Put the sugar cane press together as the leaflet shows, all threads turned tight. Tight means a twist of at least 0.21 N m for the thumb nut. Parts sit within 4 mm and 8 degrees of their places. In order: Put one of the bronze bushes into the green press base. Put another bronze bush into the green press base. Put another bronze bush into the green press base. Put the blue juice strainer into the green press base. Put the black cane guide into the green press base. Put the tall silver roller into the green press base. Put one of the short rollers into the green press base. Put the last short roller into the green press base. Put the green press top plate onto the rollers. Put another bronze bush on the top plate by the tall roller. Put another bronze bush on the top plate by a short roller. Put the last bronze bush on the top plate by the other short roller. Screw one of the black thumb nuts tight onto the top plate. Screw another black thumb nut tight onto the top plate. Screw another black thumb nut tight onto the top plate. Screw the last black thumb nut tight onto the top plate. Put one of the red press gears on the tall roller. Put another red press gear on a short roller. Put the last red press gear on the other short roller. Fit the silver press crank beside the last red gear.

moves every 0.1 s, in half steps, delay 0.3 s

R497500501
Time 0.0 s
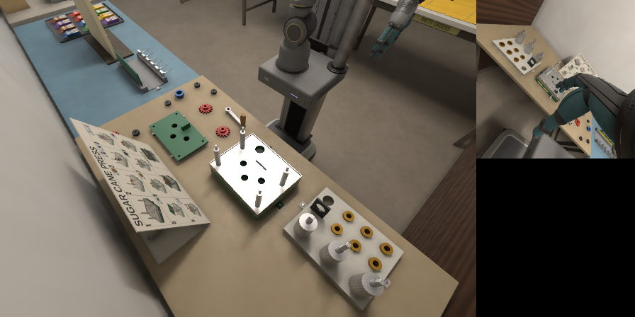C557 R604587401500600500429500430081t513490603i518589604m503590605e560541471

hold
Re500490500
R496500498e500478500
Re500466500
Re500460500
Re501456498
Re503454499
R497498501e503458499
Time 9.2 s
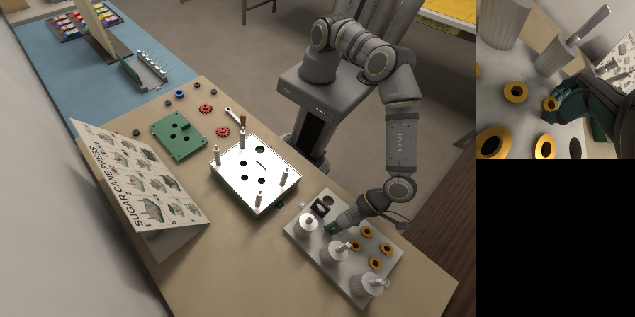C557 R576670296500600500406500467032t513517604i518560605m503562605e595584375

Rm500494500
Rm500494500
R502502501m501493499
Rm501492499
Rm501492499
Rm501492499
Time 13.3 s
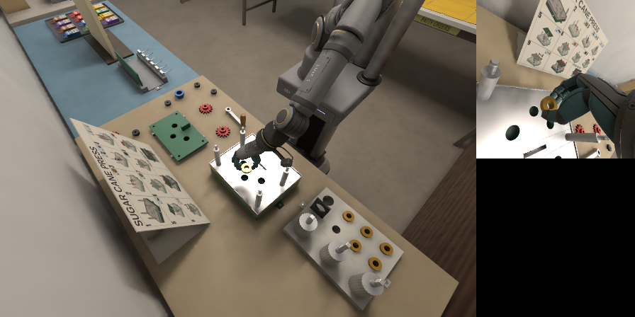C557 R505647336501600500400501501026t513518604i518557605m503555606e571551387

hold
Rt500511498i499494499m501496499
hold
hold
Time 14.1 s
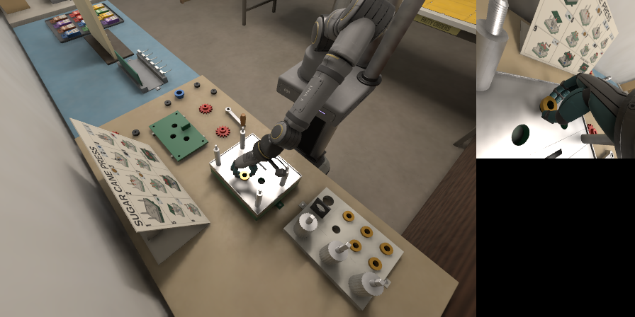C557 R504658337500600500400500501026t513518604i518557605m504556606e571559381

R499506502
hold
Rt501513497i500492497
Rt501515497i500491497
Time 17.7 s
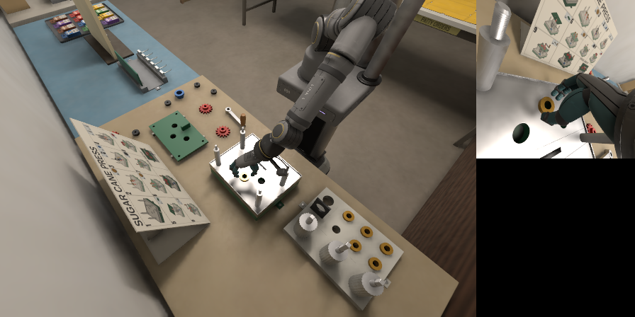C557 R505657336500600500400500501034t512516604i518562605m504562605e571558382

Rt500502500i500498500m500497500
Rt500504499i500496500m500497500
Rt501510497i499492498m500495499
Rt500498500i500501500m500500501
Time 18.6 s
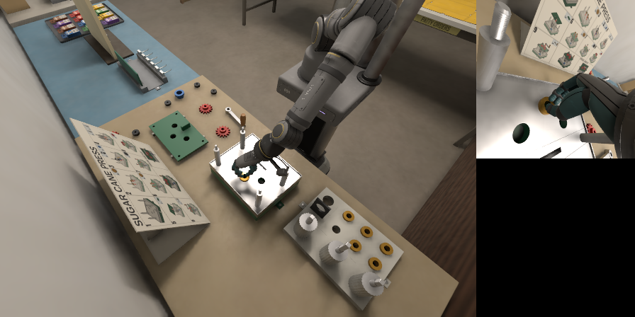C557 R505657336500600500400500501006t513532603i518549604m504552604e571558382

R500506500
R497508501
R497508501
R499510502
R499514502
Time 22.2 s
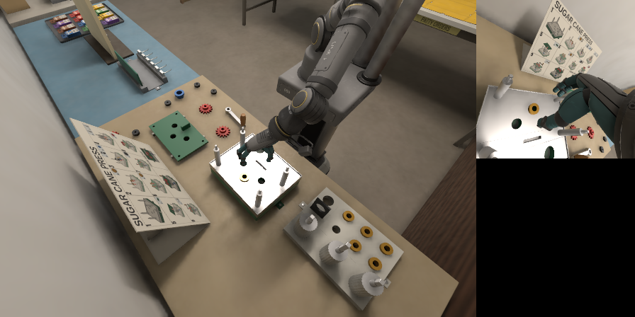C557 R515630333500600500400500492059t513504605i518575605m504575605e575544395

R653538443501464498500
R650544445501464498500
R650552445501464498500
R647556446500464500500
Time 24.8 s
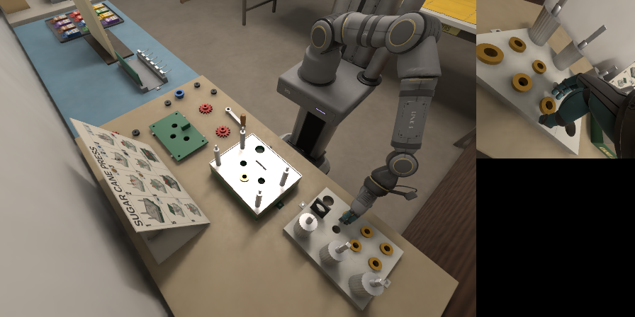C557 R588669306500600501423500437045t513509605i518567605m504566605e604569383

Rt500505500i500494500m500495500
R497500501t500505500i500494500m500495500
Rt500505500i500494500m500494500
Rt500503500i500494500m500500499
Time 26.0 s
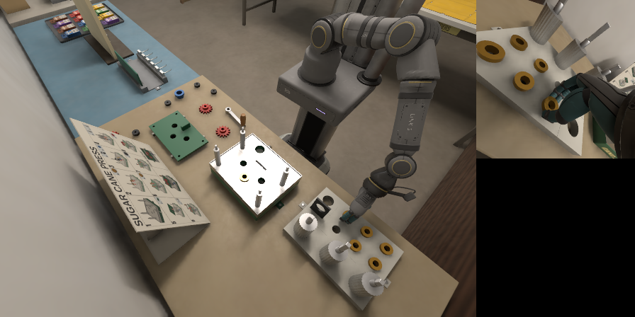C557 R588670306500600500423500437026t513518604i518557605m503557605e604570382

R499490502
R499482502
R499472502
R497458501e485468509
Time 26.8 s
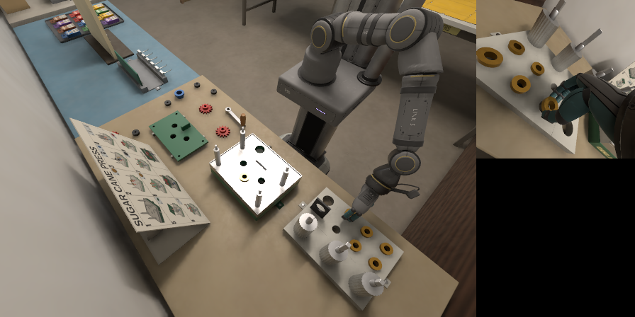C557 R588665306500600500423500437026t513518604i517556605m503557605e603567383

R389402545502484501500t501515497i500491498m500494498
R376410551502482501500
R370416553502482501500
R368422554500482500500i499491497
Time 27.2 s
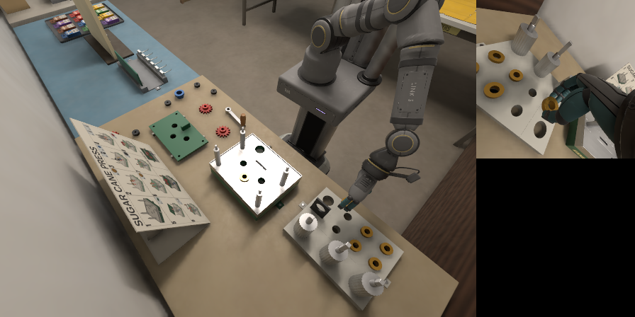C557 R578649310500600499426500433026t513518604i518556605m503557605e597554389

R365428555501480498500
R364434557501480498500
R363444556500480500500
R361458556500480500500
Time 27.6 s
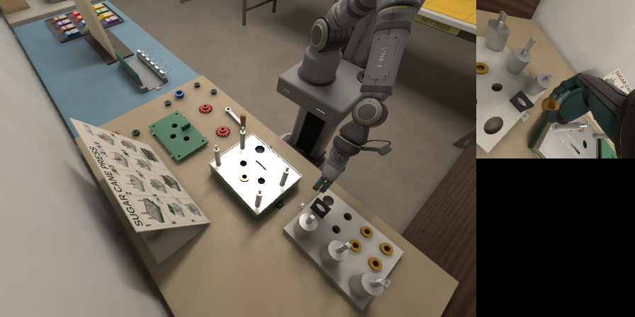C557 R557635318500600500434500425026t513518604i518556605m503556605e585541399

R369486552499482502500
R386520546500484500500
R412564535500488500500
R440606525500492500500
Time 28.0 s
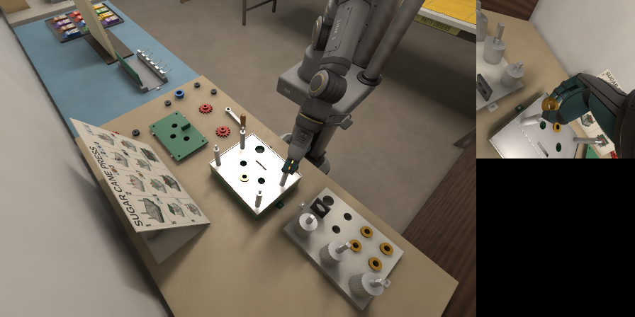C557 R534627327501600500443500418026t513518604i517556605m503556605e571535409

R463628515
R481634510
R493614506502498501500
R497584503
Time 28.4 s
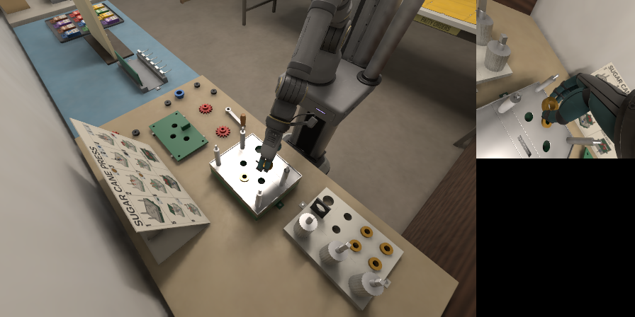C557 R520638332501600500448500414026t513518604i517556605m503556605e559537409

R499550502
R499524502
Rt500510498i500495499m501496499
hold
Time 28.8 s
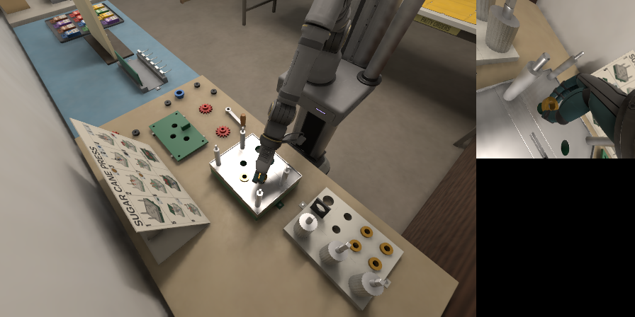C557 R519656333500600501449501414026t513518604i517556605m503556605e556546397

hold
R498500499i500494498
R498502499
R498504499
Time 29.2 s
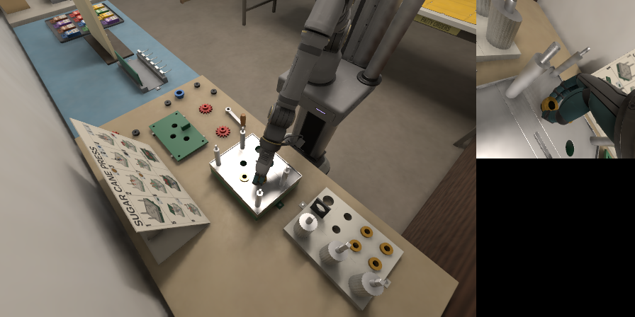C557 R519658333500600501449501414026t512518604i518556605m503557605e556548395

R498506499
hold
R500504500
R499502502
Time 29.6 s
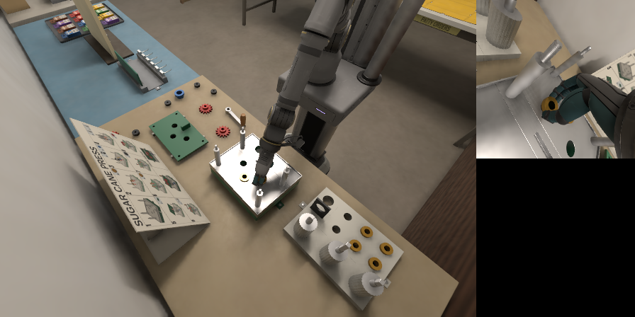C557 R519659333500600501449501414026t512518604i518556605m504557606e555548395

hold
hold
hold
hold
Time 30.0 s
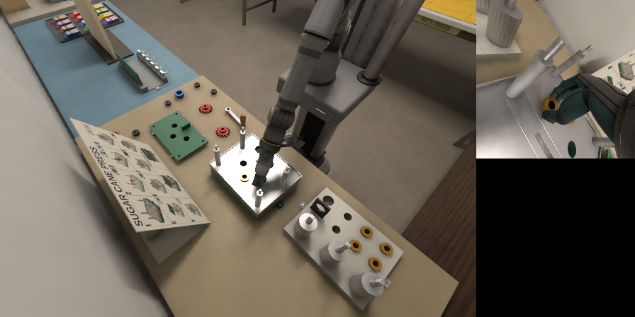C557 R519660333500600501449501414026t512518604i518556605m504557606e555548394

hold
hold
R500500500
hold
hold
R500498500t502510498i499494499
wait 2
R499504502t501515497i499491498m500494498
R499508502t501516496i499490497
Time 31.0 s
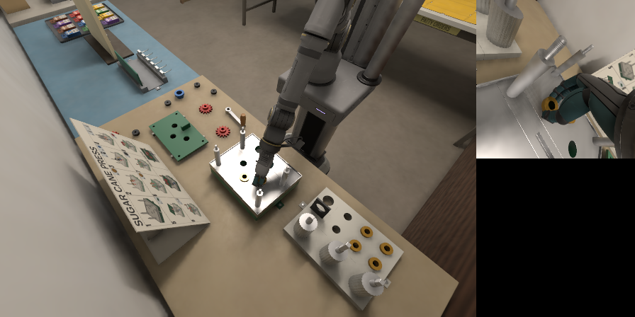C557 R519660333500600501449501414026t513518604i518556605m504557606e555549394

R499510502t501517496i499489497m500492497
R500508500t501518495i500488496
Rt501521494i500487496m501491497
R500504500500500500500t501523494i500486496m501491497
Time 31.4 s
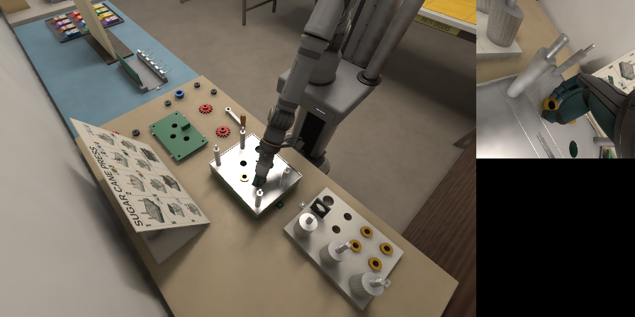C557 R519660333500600501449501414026t513518604i517556605m503557605e555549394

Rt502524493i499486496
R499504502
Rm500491497
hold
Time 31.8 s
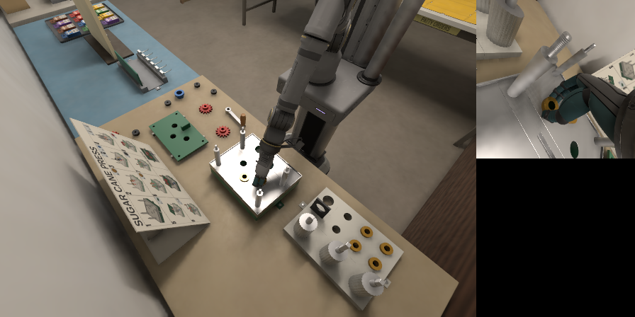C557 R519661333500600500449500414025t513518604i518555605m504556605e555549393

Rt501512497i500493498m500495498
R499502502t500499500i500499500m501500500
R499500502i500501500m501501500
R499498502t500499500i500502500m500502500
Rt500499500i500502500m500502500
R499496502t500498500i500503500m500503500
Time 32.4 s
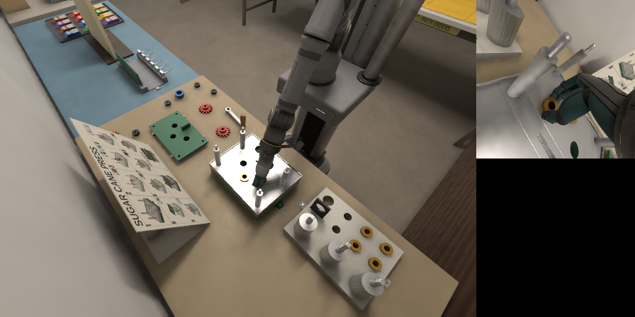C557 R519661333500600500449500414027t513516605i518555605m504556605e555549393

R497488501t500493500i500511500m500509500
R497474501t500488500i500516500m500514500
R500450500t500489500i500514500m500514500
R500420500t500494500
R506392496
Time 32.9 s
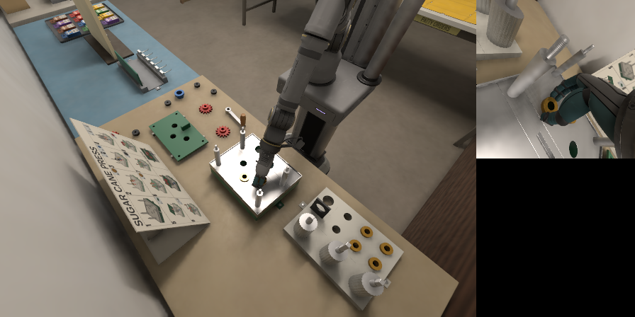C557 R519660333500600500449500414040t512512605i518564606m504564606e556549394

R515372489
R537374474
R562392454
R589420435
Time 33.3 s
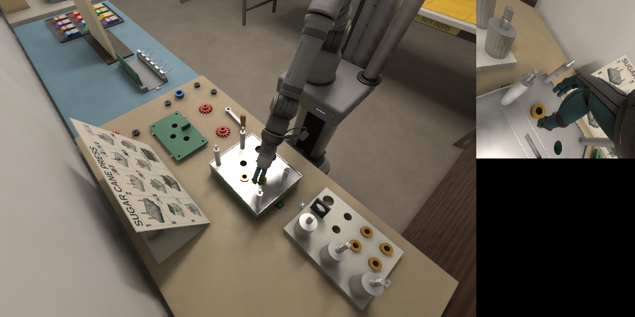C557 R520646333500600500449500414059t512504605i518575606m504575605e557543400

R609448419
R618472412
R624490408
R625500406
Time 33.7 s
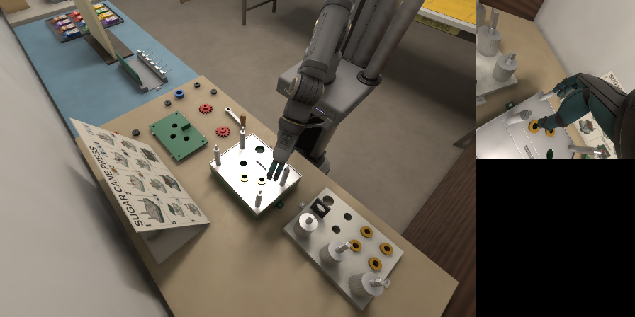C557 R530629325500600500449500414059t512503605i518575606m504575605e564536408

R627510407
R624518408e548548440
R623526410
R620538413
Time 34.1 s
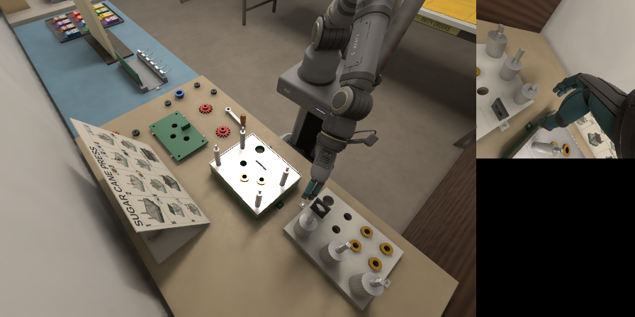C557 R551627310500600501449501414059t512503605i518575606m504575605e574539401

R617552414
R605572424
R584596437
R559614457
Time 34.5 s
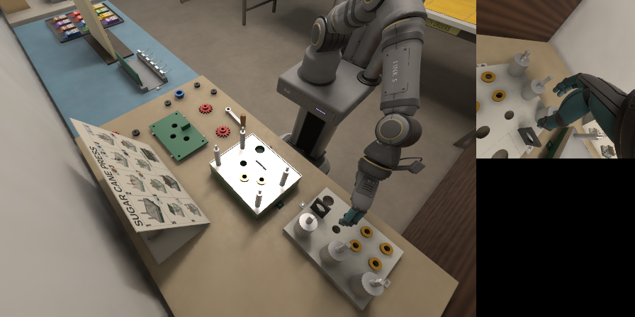C557 R572632295500600501449501414059t512503605i518575606m504575605e582548390

R534620475
R513606488
R503580497
R497550501
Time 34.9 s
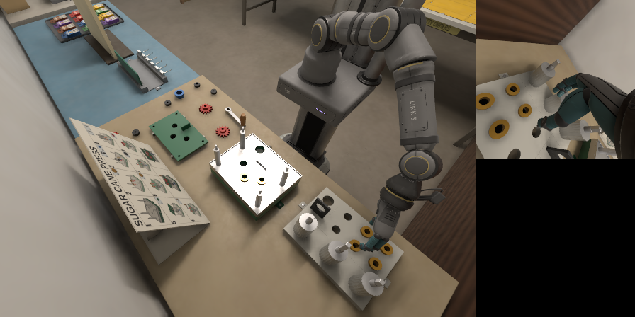C557 R586648284500600501449501414059t512504605i518575606m504575605e590565380

hold
R497508501
hold
hold
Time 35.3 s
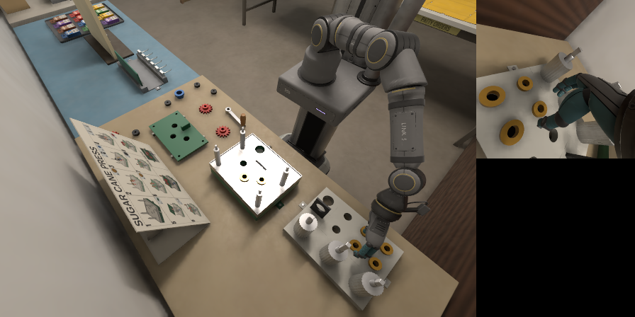C557 R587661284500600501449501414059t512503605i518575606m504575605e592575376

hold
R497508501t500504500i500496500m500495500
R497520501
R497532501t500504500i500496500m500495500
R497538501t500504500i500496500m500495500
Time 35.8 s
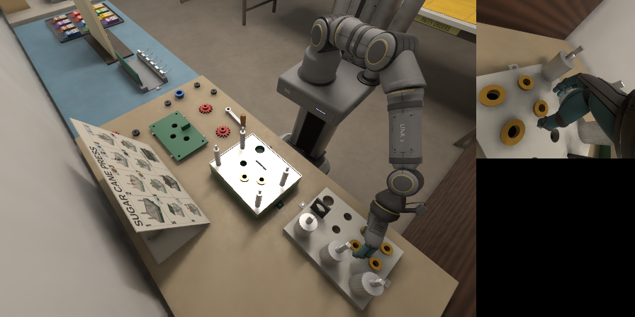C557 R587662284500600500449500414059t512504605i518575606m504575605e592576376

R497536501t500504500i500495500m500495500
R499530502t500504500i500495500m500495500
R500518500498500499500t500504500i500495500m500495500
R500510500t500504500i500495500m500494500
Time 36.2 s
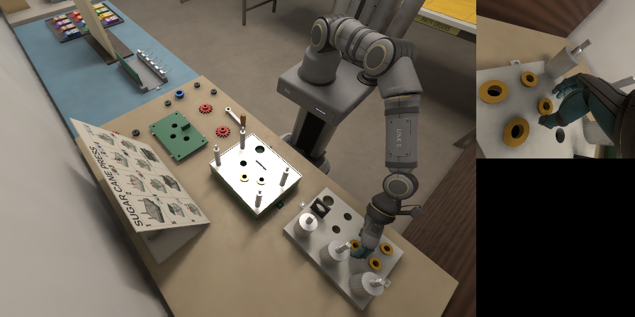C557 R587667284500600501449501414048t513508605i518569606m504568606e592579375

Rt500504500i500494500m500495500
Rt500504500i500494500m500495500
Rt500504500i500494500m500495500
Rt500505500i500494500m500494500
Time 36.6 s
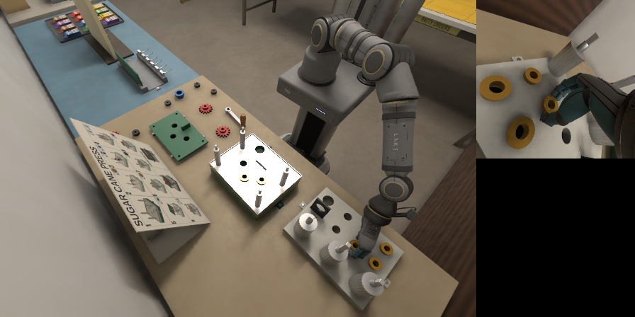C557 R587670283500600500449500414037t513513605i518563606m504562605e593582374

R499500502t500505500i500494500m500499500
R498500504t500503499i500497499m500498499
Rt501508498i500494498m500497498
Rt501514497i499491497m500494498
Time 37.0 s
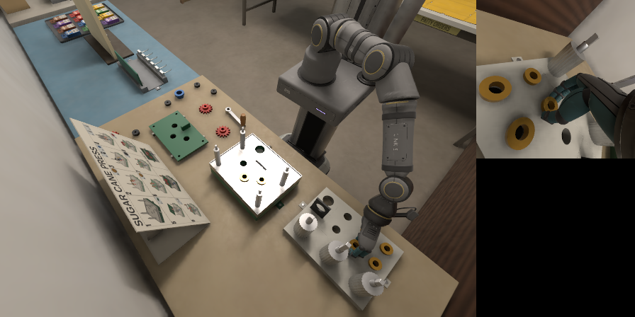C557 R587670283500600500449500414029t513516605i518557606m504558606e593582374

R499498502t501515497i499489497m500494498
Rt501515497m500494498
Rm500494498
hold
hold
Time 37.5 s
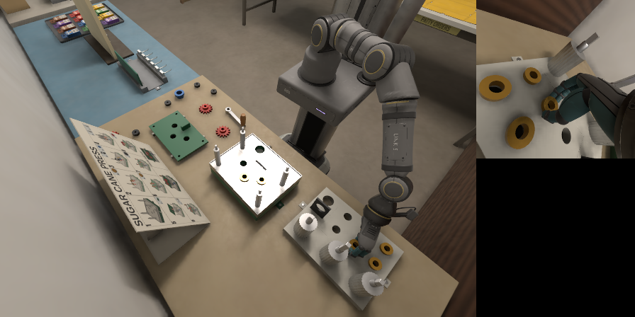C557 R587670283500600500449500414027t512518604i518557605m503557605e593582374

R499494502
R499490502
R499482502
R499470502
R499454502
R497428503500502500500
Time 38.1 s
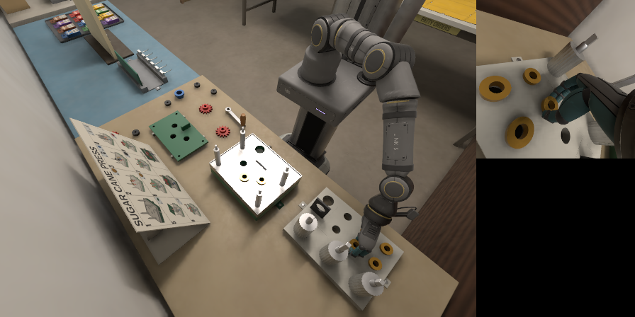C557 R587669283500600500449500414026t512518604i518557605m503557605e593581374

R491398507500504500500
R475376518500510500500
R453370537500518500500
R426384559500530500500
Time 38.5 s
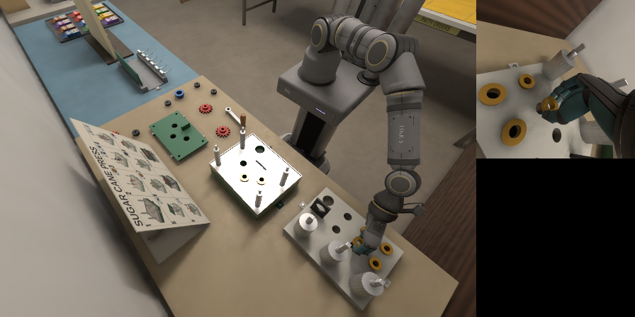C557 R587661284500600500449500414026t512518604i518557605m503557605e592577375

R406404578500540500500
R389424591502546501500
R380440598502550501500
R374452602502552501500
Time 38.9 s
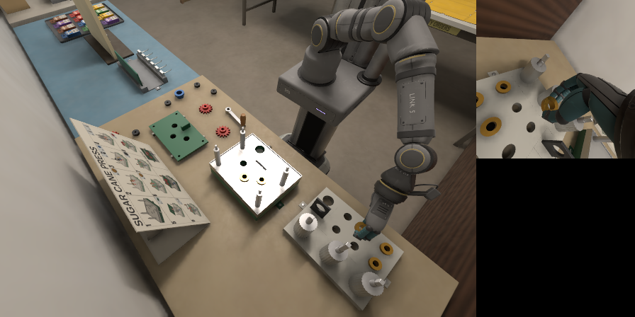C557 R579641290500600499440500420026t512518604i518557605m503557605e591561382

R372462603500554500500
R371470605500554500500
R370476607502554501500
R370480607502556501500
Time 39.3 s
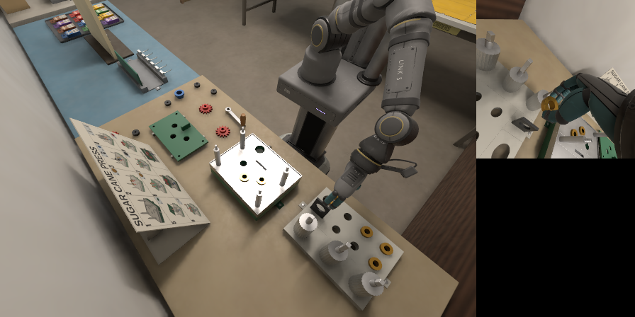C557 R560631305500600499420500440026t512518604i518557605m503557605e588548391

R368484606502556501500
R368492606500556500500
R371500605500554500500
R373514604500552500500
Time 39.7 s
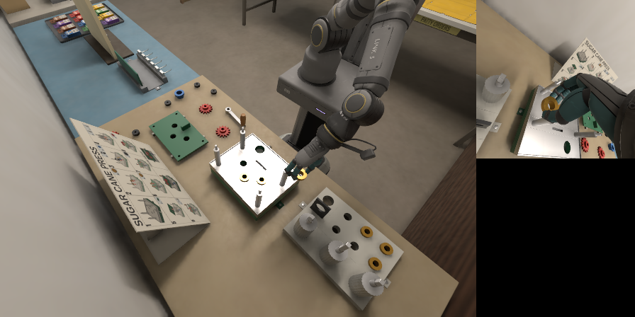C557 R539627323500600500405500467026t512518604i518557605m503557605e585542398

R379534600502550501500
R395562587502544501500
R419592566500534500500
R445614545500522500500
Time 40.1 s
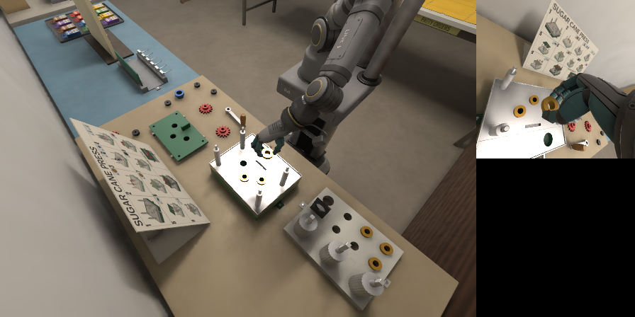C557 R517628340500600499400500498026t512518604i518557605m503557605e580540400

R469626524500512500500
R485612511
R494586504500502500500
R499552502
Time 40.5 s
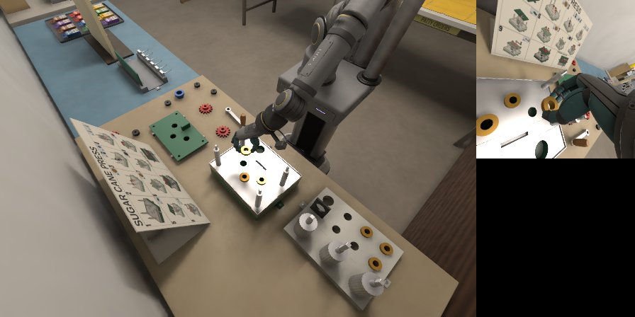C557 R504643350500600500401500517026t512518604i518557605m503557605e576546392

R499526502
hold
hold
hold
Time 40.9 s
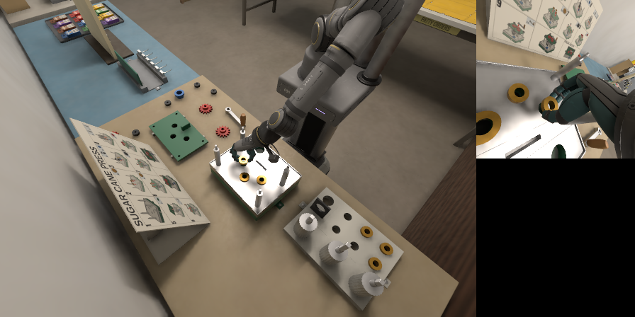C557 R503657351500600500402500518026t512518604i518557605m503557605e574555384

R499502502
R499504502
R499506502
R500506500
R500506500
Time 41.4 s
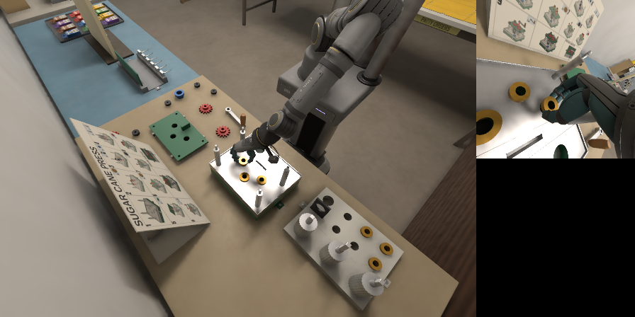C557 R503658351500600500402500518026t512518604i518557605m503557605e574556383

hold
hold
R499502502
hold
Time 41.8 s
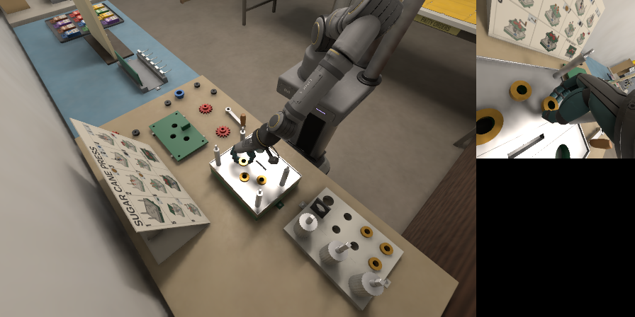C557 R503659351500600500402500518026t512518604i518557605m503557605e574557382

hold
R496500498
hold
R496498500
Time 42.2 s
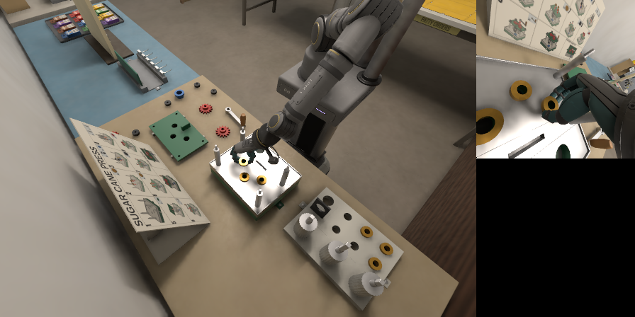C557 R503659351500600500402500518026t512518604i518557605m503557605e574557382

hold
R497498503
R498498504
R500500504
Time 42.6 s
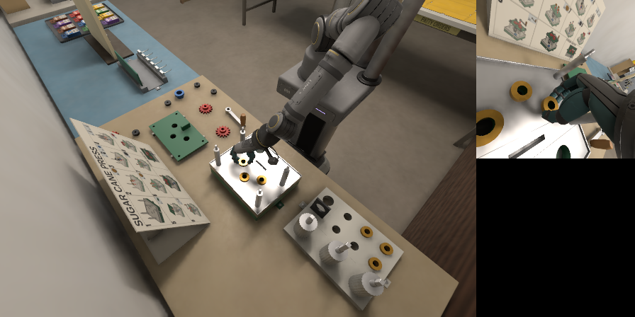C557 R503659351500600500402500518026t512518604i518556605m503557605e574557382

R502500505
R503500503
hold
R503500499
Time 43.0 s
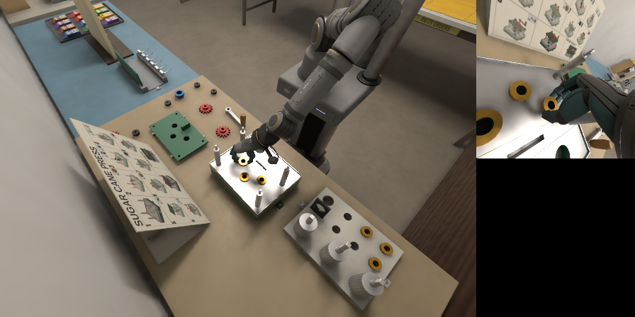C557 R503659351500600500402500518026t512518604i518556605m503557605e574557382

hold
R502500496
R500500496i499489497m501496499
hold
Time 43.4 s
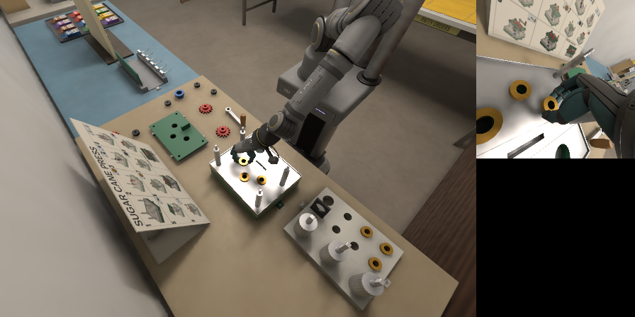C557 R503659351500600500402500518026t512518604i518557605m503557605e574557382

R497498497
R496498498
hold
R497500501
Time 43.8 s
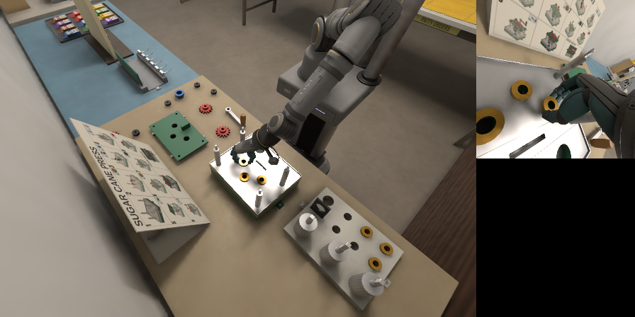C557 R503660351500600500402500518026t512518604i517557605m504557605e574558382

R498502504
hold
hold
hold
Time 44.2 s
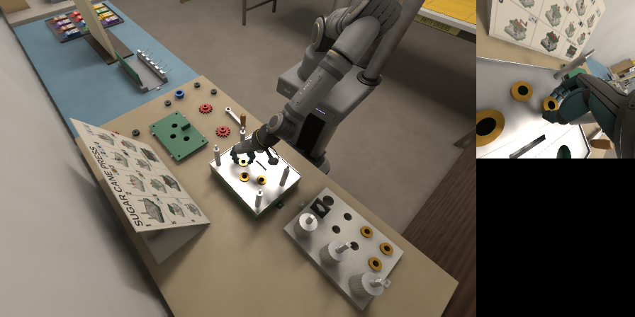C557 R503660351500600500402500518026t512518604i517557605m504557605e574558382

R499500502t502518495i500487496m500494498
R499502502t503522494i500484495m500493498
R500506500t503523493m500492498
R500506500
R498506499
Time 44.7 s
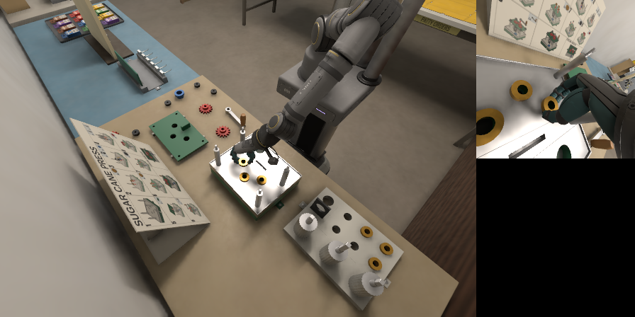C557 R503660351500600500402500518026t512518604i518556605m504557605e574558382

R497504501
hold
R499504502
hold
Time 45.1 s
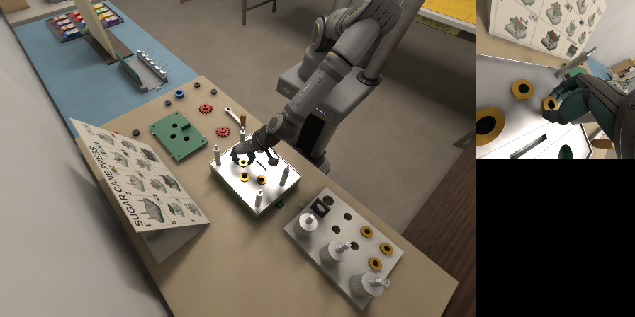C557 R503661351500600500402500518025t512519604i519556605m503556605e574558382

hold
Rt502512498i499492498m500497499
R499500502t500499500i500499500m500499500
Ri500501500m500501500
R500498500t500499500i500502500m500502500
R500496500t500499500i500503500m500503500
R498492499t500498500i500503500m500503500
